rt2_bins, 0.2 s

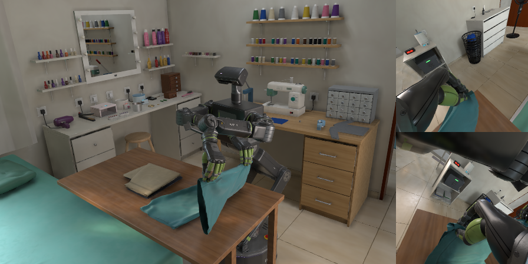R 257 333 963, 4 27 -96, 12 95 28, 2, tips 14 30 124, 21 46 124, 2 48 126, -13 49 123, -27 49 109. L 643 479 1074, 38 -1 -93, -12 -99 -3, 0, tips 13 -38 126, 22 -50 126, 4 -52 126, -13 -47 122, -28 -49 110. Base. Camera 1285 1322 1644, -56 -76 -34, -79 60 -5

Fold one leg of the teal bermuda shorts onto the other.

0 128 127 127 128 128 128 255 128 128 128 128 128 128 128 128 128 128 128 128 128 128 128 129 127 127 128 128 128 255 128 128 128 128 128 128 128 128 128 128 128 128 128 128 128 128 128 128
